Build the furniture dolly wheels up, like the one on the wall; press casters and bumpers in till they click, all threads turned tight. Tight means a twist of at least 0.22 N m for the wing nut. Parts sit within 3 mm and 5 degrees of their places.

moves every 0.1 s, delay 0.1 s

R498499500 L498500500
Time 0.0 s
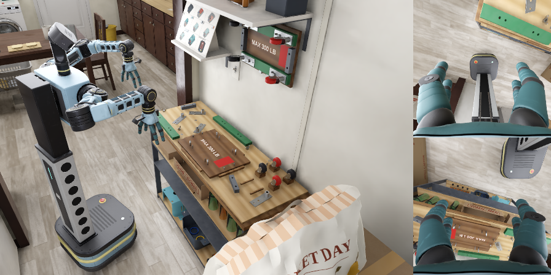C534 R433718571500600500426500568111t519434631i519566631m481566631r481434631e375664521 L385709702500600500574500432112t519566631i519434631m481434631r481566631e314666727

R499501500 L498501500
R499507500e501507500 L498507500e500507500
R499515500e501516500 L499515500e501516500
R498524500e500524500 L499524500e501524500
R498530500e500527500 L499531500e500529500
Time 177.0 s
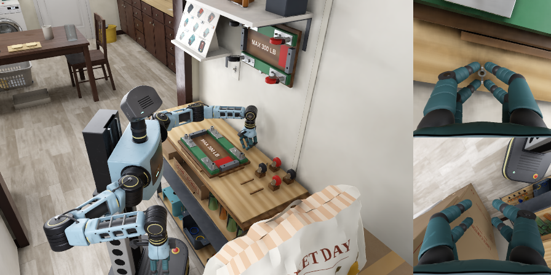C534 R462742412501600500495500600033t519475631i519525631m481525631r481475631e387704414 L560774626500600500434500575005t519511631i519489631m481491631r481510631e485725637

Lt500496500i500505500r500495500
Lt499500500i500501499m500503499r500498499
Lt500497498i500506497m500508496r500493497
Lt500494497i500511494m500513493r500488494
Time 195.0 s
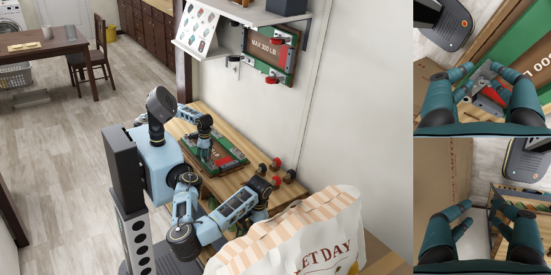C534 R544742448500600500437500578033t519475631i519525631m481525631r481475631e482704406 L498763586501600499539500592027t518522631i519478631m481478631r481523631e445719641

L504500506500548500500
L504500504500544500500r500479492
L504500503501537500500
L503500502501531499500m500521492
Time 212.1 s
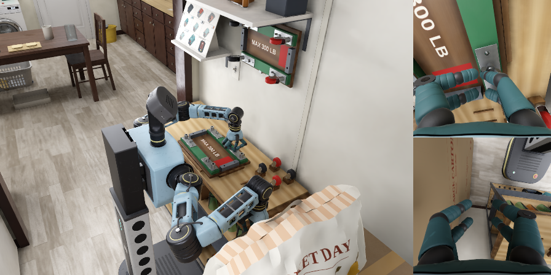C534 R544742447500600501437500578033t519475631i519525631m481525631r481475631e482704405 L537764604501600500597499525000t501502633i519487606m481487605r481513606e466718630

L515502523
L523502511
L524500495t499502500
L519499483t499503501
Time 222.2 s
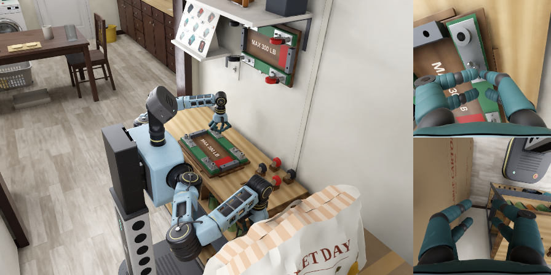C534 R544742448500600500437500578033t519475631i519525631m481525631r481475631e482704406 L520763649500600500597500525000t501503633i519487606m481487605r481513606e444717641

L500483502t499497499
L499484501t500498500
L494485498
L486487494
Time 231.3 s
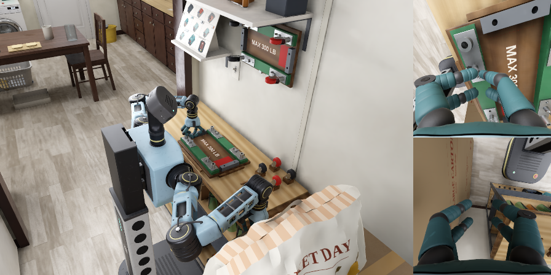C534 R544742448500600500437500578033t519475631i519525631m481525631r481475631e482704406 L481759629500600500597500525004t503505634i519485610m481485610r481515610e406714642

Lt512546495i500462513m500461513r500539513
Li500476503r500524503
Lt505515495m500490500r500511500
Li500492499m500493499r500507499
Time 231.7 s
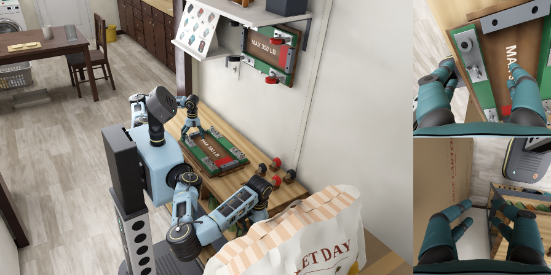C534 R544742448500600500437500578033t519475631i519525631m481525631r481475631e482704406 L481759629500600500597500525102t516559634i519442632m481441632r481559633e406714642

Lr500505499
L499497499t500490499i500510499m500510499r500490499
L499494499i500511499m500511499r500489499
L499491498500499500500t500490499i500510499m500510499r500490499
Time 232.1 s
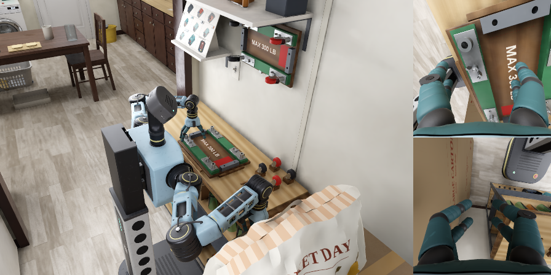C534 R544742448500600500437500578033t519475631i519525631m481525631r481475631e482704406 L481759629500600500597500525110t519563632i519437632m481437632r481563632e406714642

L498492495500497500500t500489499i500510499m500510499r500490499
L496494490500493500500t500488500i500512500m500512500r500489500
L494496483500487500500t500487500i500512500m500512500r500488500
L493498482500486500500t500487500i500512500m500512500r500488500
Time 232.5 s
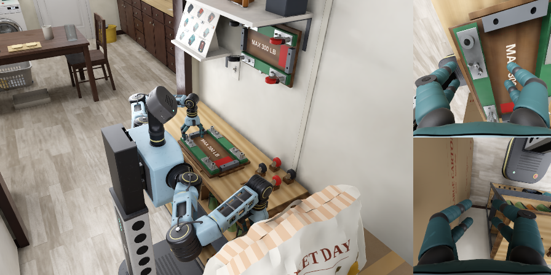C534 R544742448500600500437500578033t519475631i519525631m481525631r481475631e482704406 L480757628500600500596500528080t519547631i519451631m481452631r481549631e406714643

Lt500488500i500512500m500512500r500488500
Lt500488500i500512500m500512500r500488500
Lt500488500i500512500m500512500r500488500
Lt500488500i500512500m500512500r500488500
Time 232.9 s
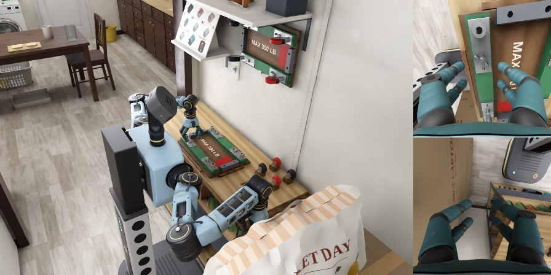C534 R544742448500600500437500578033t519475631i519525631m481525631r481475631e482704406 L479756623500600500592499540051t519532631i519465631m481465631r481535631e406713642

Lt500489500i500512500m500512500r500488500
Lt500495500i500511500m500510500r500489500
Lt500496500i500505500m500505500r500494500
Lt500499500r500498500
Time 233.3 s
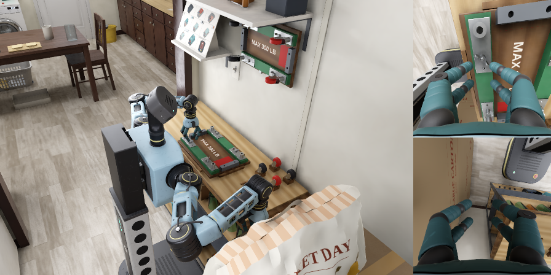C534 R544742448500600500437500578033t519475631i519525631m481525631r481475631e482704406 L479756623500600500592500540025t519519631i519478631m481479631r481522631e406713642

Lt500495499i500506498m500506498r500494498
Lt500499499i500503499m500503499r500497499
Lt500496499i500508498m500508498r500492498
Lt500502501i500499501m500499501r500501501
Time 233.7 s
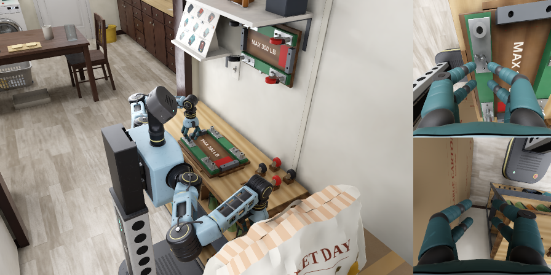C534 R544742448500600500437500578033t519475631i519525631m481525631r481475631e482704406 L479756623500600500592500540017t519516630i519483630m481483630r481517630e406713642

hold
Lt500502501
L500502500500496500500
L501507500500488500500
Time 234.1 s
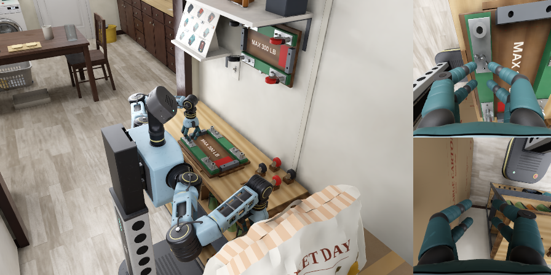C534 R544742448500600500437500578033t519475631i519525631m481525631r481475631e482704406 L479756623500600500592500540018t519517631i519483631m481483631r481517631e406713642

L502512500499484500500
L501515500499487500500
L500515500
L499513500
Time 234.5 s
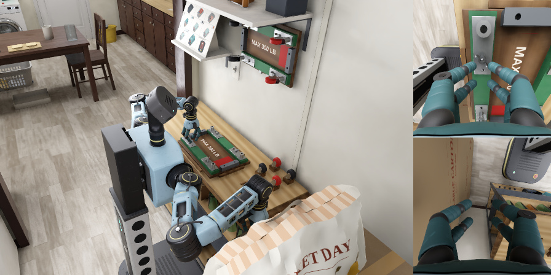C534 R544742448500600500437500578033t519475631i519525631m481525631r481475631e482704406 L479760623500600499586500551019t519517631i519483631m481483631r481517631e406714642

L498510499500508500500
L495505498500525500500
L492502498501543500500
L490500498500554500500
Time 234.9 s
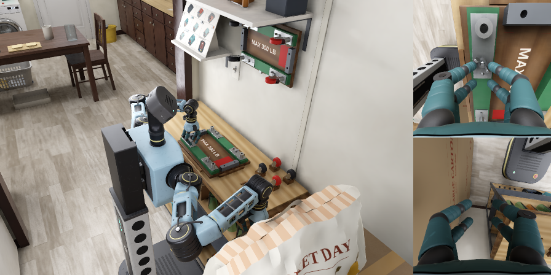C534 R544742448500600500437500578033t519475631i519525631m481525631r481475631e482704406 L479763623500600499589501546019t519517631i519483631m481483631r481517631e405715642

L490500499500558500500
L490500500500559500500
L490500502500559499500
L490500503500559499500
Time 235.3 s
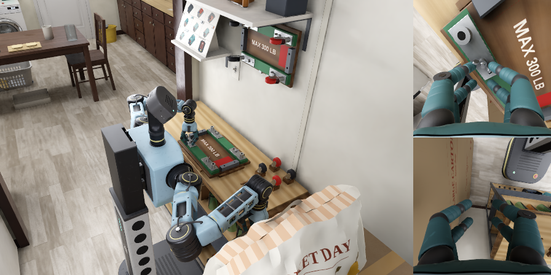C534 R544742448500600500437500578033t519475631i519525631m481525631r481475631e482704406 L476763623499600500599501487019t519518631i519482631m481483631r481517631e403714642

L491500504500557500500
L492500505500553500500
L494500505500547500500t499499499
L495500504500540500500
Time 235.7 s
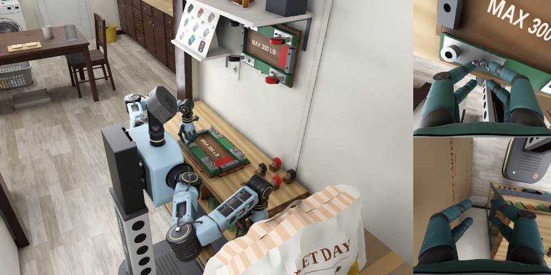C534 R544742448500600500437500578033t519475631i519525631m481525631r481475631e482704406 L474763624500600500572500431020t519518631i519482631m481483631r481517631e399713640

L496500504500533500500i500501499
L497500503500527500500
L497500502500520500500i500502499
L498500501t499498500
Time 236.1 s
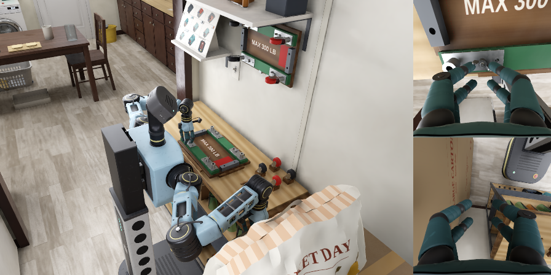C534 R544742448500600500437500578033t519475631i519525631m481525631r481475631e482704406 L473763626500600500539500408021t519518631i519481631m481483631r481517631e398713640

Lt498498500
Li500503500
hold
hold
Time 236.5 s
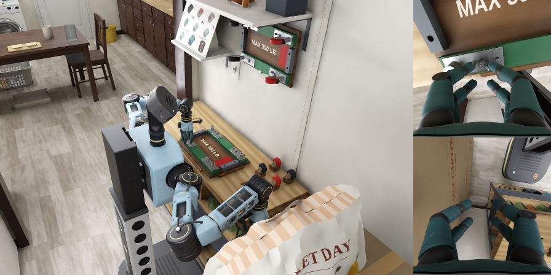C534 R544742448500600500437500578033t519475631i519525631m481525631r481475631e482704406 L473763626500600500530500405021t519518631i519481631m481483631r481517631e397713640

L499499498500489500500i500504499
L500497496500479500500
L500490496500479500500t498497499
L500482498
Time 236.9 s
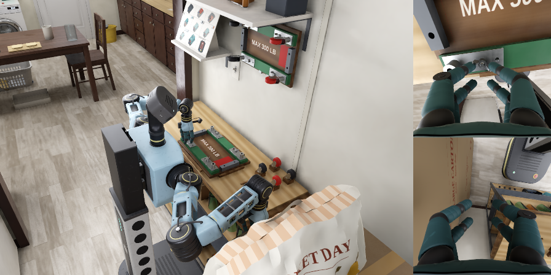C534 R544742448500600500437500578033t519475631i519525631m481525631r481475631e482704406 L473763626500600500539500408020t518518631i519482631m481483631r481517631e398713640

L502479500500493500500
L509482504500492500500t500499500i500500501
L530487514500481500500t501501501i500498501
L552491526500468500500
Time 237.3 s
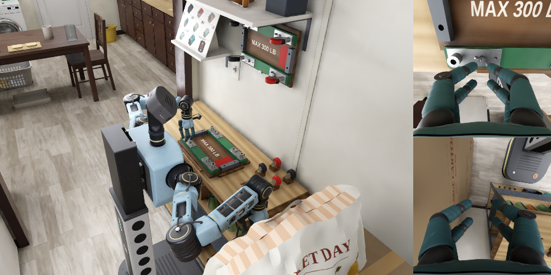C534 R544742448500600500437500578033t519475631i519525631m481525631r481475631e482704406 L474758625500600500551500414015t517516630i519485631m481483631r481517631e399713641

L569495534500458500500t501501500
L576499536500453500500t501501500i500499500
L575501535501453500500e573509501
L569503532501456499500e568504496
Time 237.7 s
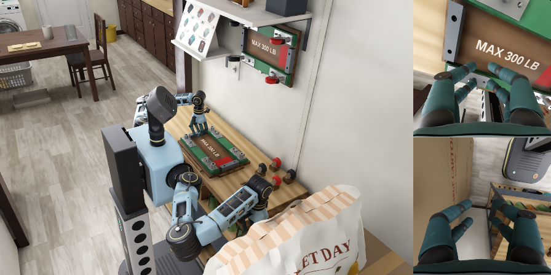C534 R544742448501600500437500578033t519475631i519525631m481525631r481475631e482704406 L492756635499600499580500440018t518517631i519483631m481483631r481517631e419718644

L555502526502464499500e553499494
L541502520502473499500
L524501512502484499500
hold
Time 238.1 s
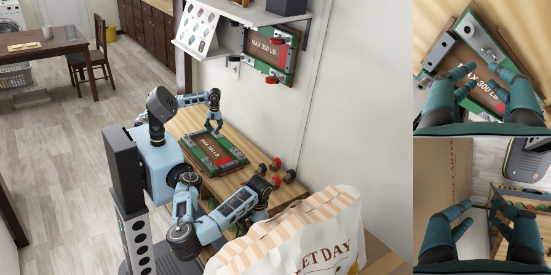C534 R544742448500600500437500578033t519475631i519525631m481525631r481475631e482704406 L512756644499600499598501479019t519517631i519482631m481483631r481517631e438718643

hold
hold
hold
L502504501500489499500
